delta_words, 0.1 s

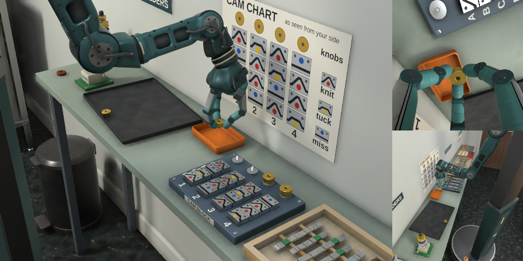R 51 636 1143, -15 99 -1, -95 -14 28, 20, tips 0 -17 152, 16 9 152, -17 10 152. Base. Camera 729, -1 50 87, 100 1 0

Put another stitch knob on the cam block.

R right 28 down 3 near 42 ccw 4 tipright 2 close 15t500513494i484491492m517490491 B500500500
